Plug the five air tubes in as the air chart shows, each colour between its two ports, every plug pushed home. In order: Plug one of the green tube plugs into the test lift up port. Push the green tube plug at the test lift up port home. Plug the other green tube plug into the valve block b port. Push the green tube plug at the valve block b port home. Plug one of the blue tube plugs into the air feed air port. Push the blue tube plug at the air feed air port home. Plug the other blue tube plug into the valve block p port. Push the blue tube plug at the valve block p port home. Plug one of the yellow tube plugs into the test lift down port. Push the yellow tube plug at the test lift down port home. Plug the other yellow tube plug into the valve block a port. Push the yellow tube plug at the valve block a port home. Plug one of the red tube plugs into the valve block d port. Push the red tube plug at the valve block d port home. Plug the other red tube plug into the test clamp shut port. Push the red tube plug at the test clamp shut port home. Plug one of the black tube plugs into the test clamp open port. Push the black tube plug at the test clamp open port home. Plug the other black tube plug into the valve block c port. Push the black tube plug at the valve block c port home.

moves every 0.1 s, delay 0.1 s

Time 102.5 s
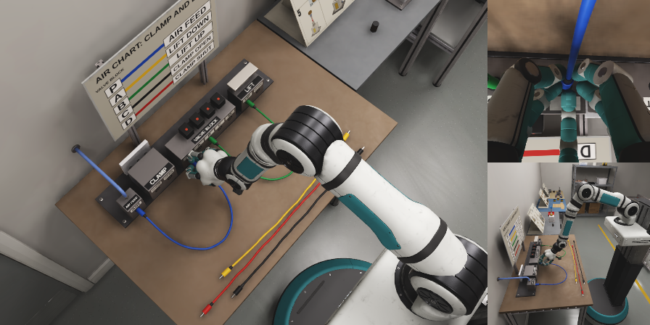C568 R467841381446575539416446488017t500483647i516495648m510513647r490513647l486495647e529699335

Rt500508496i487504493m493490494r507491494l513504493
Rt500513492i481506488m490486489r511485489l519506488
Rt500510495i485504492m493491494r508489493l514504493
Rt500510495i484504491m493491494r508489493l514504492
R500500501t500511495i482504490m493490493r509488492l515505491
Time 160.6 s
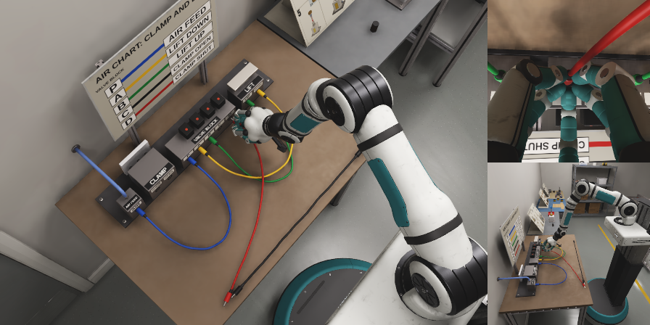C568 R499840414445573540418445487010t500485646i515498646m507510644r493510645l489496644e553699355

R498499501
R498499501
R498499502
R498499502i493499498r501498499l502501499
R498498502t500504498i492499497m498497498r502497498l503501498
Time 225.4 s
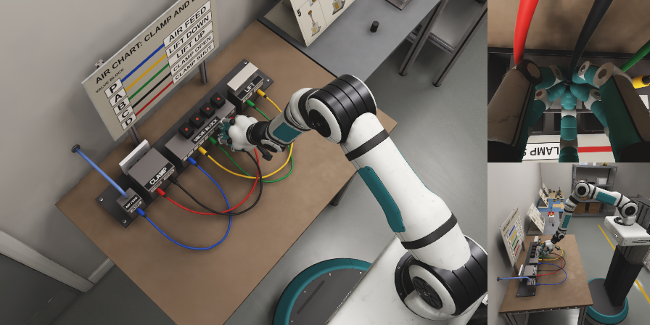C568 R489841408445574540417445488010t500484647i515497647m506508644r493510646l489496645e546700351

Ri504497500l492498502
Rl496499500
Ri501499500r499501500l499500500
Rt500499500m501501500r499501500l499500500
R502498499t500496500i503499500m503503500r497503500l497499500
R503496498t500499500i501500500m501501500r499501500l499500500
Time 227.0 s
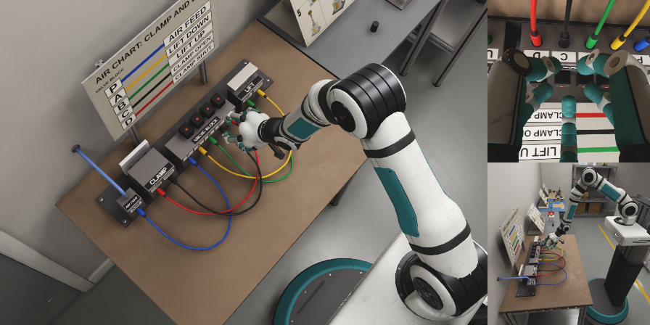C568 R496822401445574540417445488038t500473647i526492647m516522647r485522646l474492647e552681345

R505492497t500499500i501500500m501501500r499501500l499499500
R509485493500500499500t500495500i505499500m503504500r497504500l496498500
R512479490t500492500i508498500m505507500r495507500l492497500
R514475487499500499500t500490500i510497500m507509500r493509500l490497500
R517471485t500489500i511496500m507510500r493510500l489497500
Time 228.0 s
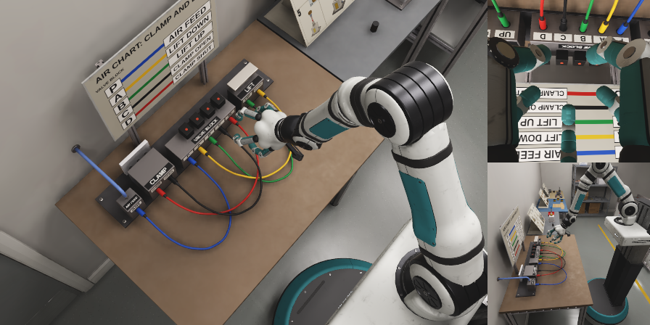C568 R507802391448576539416447489069t500458647i540487647m525534647r475534646l459487647e562662332

R504494496
hold
hold
hold
hold
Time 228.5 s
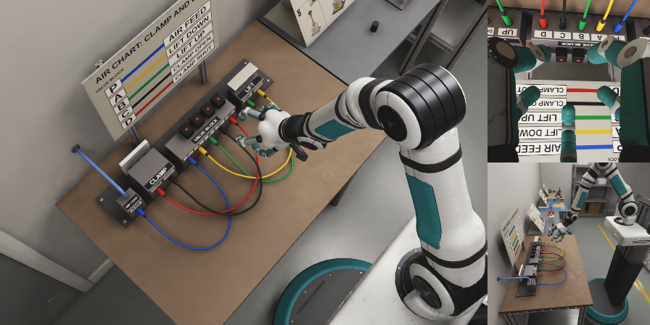C568 R508800390448576538415448489070t500458647i541487647m525535647r475534646l459487647e564659330

hold
hold
hold
hold
hold
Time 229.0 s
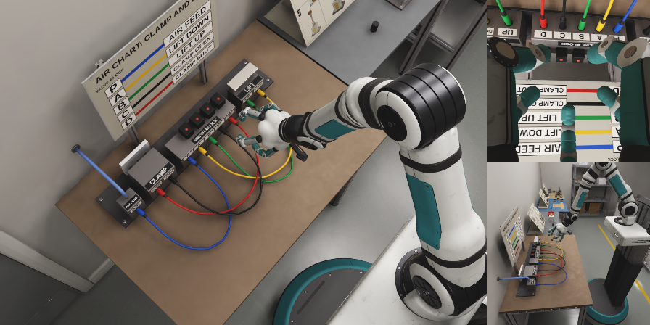C568 R508800390448576538415448489070t500458647i541487647m525535647r475534646l459486647e564659330

hold
R501499500
done
